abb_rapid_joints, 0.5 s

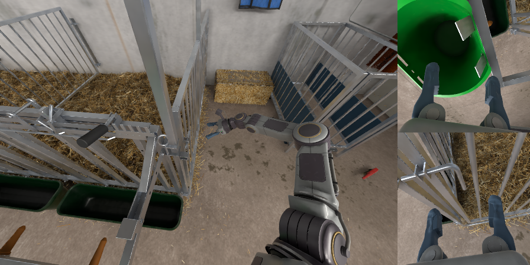R joints 127 73 19 79 -5 -36 88, 484 -427 891, 68 51 -53, 60 -80 1, 72. L joints 158 20 14 85 59 -63 127, 404 319 1068, 1 -2 -100, -5 -100 1, 72. Torso joints 409. Base. Head -47 51. Camera 212 -56 1446, 43 -46 -78, -73 -68 0
T_ROB_R: MoveAbsJ [127.5,72.7,19.4,79.0,-4.6,-35.6,87.5], vmax, fine, tool0;
T_ROB_R: g_MoveTo 72.0;
T_ROB_L: MoveAbsJ [157.6,20.2,14.2,85.4,58.9,-62.8,127.2], vmax, fine, tool0;
T_ROB_L: g_MoveTo 72.0;
Set_torso [408.8];
Set_base [0.0,0.0,0.0];
Set_head [-46.9,51.3];

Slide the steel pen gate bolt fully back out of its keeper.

T_ROB_R: MoveAbsJ [132.4,74.5,16.7,80.1,-1.6,-37.0,85.6], vmax, fine, tool0;
T_ROB_R: g_MoveTo 71.5;
T_ROB_L: MoveAbsJ [157.6,20.2,14.2,85.4,58.9,-62.8,127.3], vmax, fine, tool0;
